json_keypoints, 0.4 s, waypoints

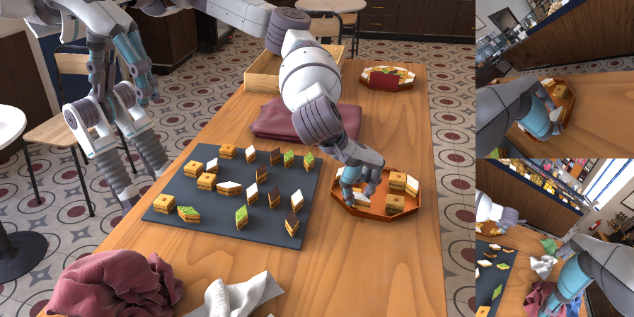R 573 -391 406, 0 0 -100, 100 0 0, 119, tips 21 -14 152, 30 130 154, 6 130 155. L 876 -11 51, 1 1 -100, -47 -88 -1, 11, tips 22 -36 153, 23 -80 155, 9 -55 81. Base. Camera 1122 -764 652, -53 65 -54, 79 61 -5
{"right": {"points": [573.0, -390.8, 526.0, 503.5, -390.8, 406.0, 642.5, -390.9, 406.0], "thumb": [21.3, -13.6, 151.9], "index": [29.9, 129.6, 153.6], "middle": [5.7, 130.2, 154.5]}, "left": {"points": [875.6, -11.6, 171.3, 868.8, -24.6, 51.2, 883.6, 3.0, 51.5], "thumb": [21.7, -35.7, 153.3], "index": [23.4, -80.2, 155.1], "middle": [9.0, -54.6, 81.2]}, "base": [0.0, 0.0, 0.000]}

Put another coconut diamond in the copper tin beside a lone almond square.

{"right": {"points": [572.9, -390.7, 526.2, 503.4, -390.7, 406.2, 642.4, -390.8, 406.2]}, "left": {"points": [875.1, -11.9, 159.9, 868.0, -25.6, 39.7, 883.7, 3.6, 40.0], "thumb": [21.7, -34.6, 153.3], "index": [23.4, -81.2, 155.1], "middle": [9.0, -54.2, 81.8]}, "base": [-0.2, -0.3, 0.000]}
